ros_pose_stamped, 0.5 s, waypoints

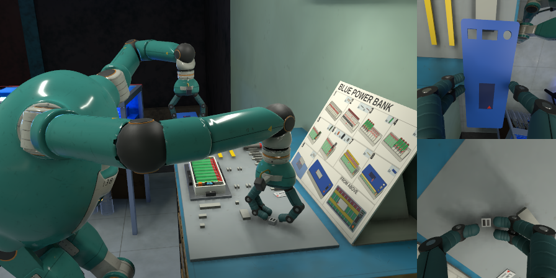R 595 -247 16, 0 0 -100, -88 48 0, 21, tips 0 -19 130, 12 18 131, -12 18 131. L 328 356 89, 1 0 -100, -98 -19 -1, 76, tips 0 48 146, 12 -45 147, -12 -45 147. Base. Camera 512 -1047 481, -7 94 -32, 100 7 -2
right_pose: {position: {x: 0.5949, y: -0.2468, z: 0.0161}, orientation: {x: -0.511, y: 0.860, z: 0.000, w: 0.000}}
right_gripper: {position: 0.0205}
right_thumb: {thumb_x: 0.0000, thumb_y: -0.0195, thumb_z: 0.1297}
right_index: {index_x: 0.0115, index_y: 0.0182, index_z: 0.1307}
right_middle: {middle_x: -0.0115, middle_y: 0.0182, middle_z: 0.1309}
left_pose: {position: {x: 0.3279, y: 0.3558, z: 0.0888}, orientation: {x: -0.772, y: 0.636, z: -0.002, w: 0.003}}
left_gripper: {position: 0.0762}
left_thumb: {thumb_x: 0.0000, thumb_y: 0.0479, thumb_z: 0.1458}
left_index: {index_x: 0.0115, index_y: -0.0453, index_z: 0.1469}
left_middle: {middle_x: -0.0115, middle_y: -0.0454, middle_z: 0.1471}
base: {forward: 0.0000, left: 0.0000, turn_left: 0.000}

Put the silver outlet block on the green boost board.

right_pose: {position: {x: 0.5950, y: -0.2470, z: 0.0163}, orientation: {x: -0.510, y: 0.860, z: 0.000, w: 0.000}}
right_gripper: {position: 0.0051}
right_thumb: {thumb_x: 0.0000, thumb_y: -0.0127, thumb_z: 0.1297}
right_index: {index_x: 0.0115, index_y: 0.0092, index_z: 0.1308}
right_middle: {middle_x: -0.0115, middle_y: 0.0089, middle_z: 0.1309}
left_pose: {position: {x: 0.3279, y: 0.3557, z: 0.0889}, orientation: {x: -0.772, y: 0.636, z: -0.002, w: 0.003}}
left_gripper: {position: 0.0615}
left_thumb: {thumb_x: 0.0000, thumb_y: 0.0420, thumb_z: 0.1460}
left_index: {index_x: 0.0115, index_y: -0.0400, index_z: 0.1469}
left_middle: {middle_x: -0.0115, middle_y: -0.0405, middle_z: 0.1470}
base: {forward: 0.0000, left: -0.0001, turn_left: 0.000}
